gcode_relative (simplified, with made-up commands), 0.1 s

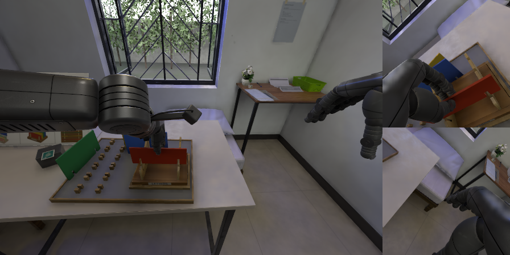R 425 -335 277, 0 0 -100, 100 0 0, 96, tips 15 -12 123, 21 106 124, 4 106 125, -13 107 122, -28 104 102. L 549 31 153, 8 -1 -100, -99 7 -8, 0, tips 15 -40 124, 24 -53 125, 7 -54 125, -10 -43 56, -22 -42 51. Base. Camera 223 -14 433, 83 -12 -54, -12 -99 3

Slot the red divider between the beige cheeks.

T2 G91 G1 X0.0 Y0.5 Z-3.9 A0.0 B0.0 C0.0 S0.2
